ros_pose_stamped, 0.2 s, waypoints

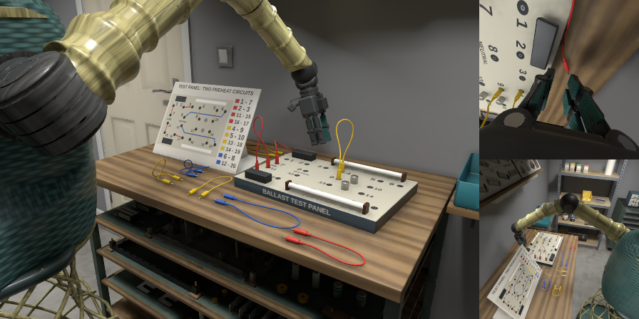R 919 -167 103, 4 -31 -95, 99 13 0, 26. Base. Camera -119 -817 441, 67 67 -33, 70 -71 -2
pose: {position: {x: 0.9195, y: -0.1667, z: 0.1025}, orientation: {x: 0.653, y: 0.741, z: -0.102, w: 0.119}}
gripper: {position: 0.0263}
base: {forward: 0.0000, left: 0.0000, turn_left: 0.000}

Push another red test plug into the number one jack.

pose: {position: {x: 0.9286, y: -0.1694, z: 0.0960}, orientation: {x: 0.552, y: 0.811, z: -0.108, w: 0.161}}
